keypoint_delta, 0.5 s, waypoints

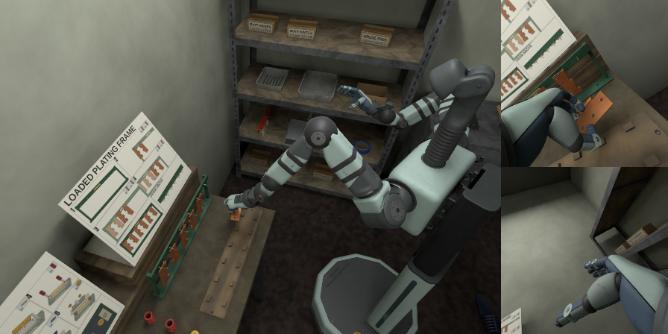R 389 768 1116, -92 -17 -35, -27 -37 89, 81, tips 13 -10 103, 18 89 104, 3 90 105, -11 90 102. L -57 1004 730, -2 99 17, 99 4 -14, 16, tips 14 -18 91, 14 -58 91, 5 -36 58, -8 -35 51. Base. Camera 1103, 0 73 69, 100 1 0

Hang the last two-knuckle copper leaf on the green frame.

R500500500500500500500500500 L532512505365451571403445535t500497499i501505498m500500500r500500500 B500500500
